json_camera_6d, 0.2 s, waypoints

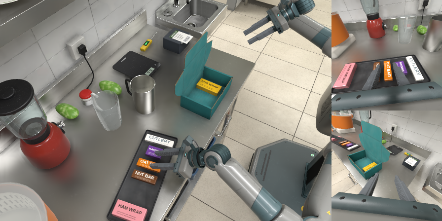R 395 -351 1229, -80 43 43, -10 -79 61, 59. L -36 187 980, -78 15 61, 31 -76 58, 45. Base. Camera 968, -1 -61 -79
{"right": {"position": [0.395, -0.351, 1.229], "rotation": [-0.596, -0.443, -0.670, -0.098, -0.788, 0.608], "gripper": 0.059}, "left": {"position": [-0.036, 0.187, 0.980], "rotation": [-0.549, -0.638, -0.540, 0.310, -0.755, 0.577], "gripper": 0.045}, "base": [0.000, 0.000, 0.000]}

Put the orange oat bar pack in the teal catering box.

{"right": {"position": [0.395, -0.351, 1.230], "rotation": [-0.597, -0.443, -0.669, -0.098, -0.788, 0.608], "gripper": 0.059}, "left": {"position": [-0.060, 0.198, 1.007], "rotation": [-0.538, -0.643, -0.545, 0.318, -0.753, 0.576], "gripper": 0.045}, "base": [0.000, 0.000, 0.000]}
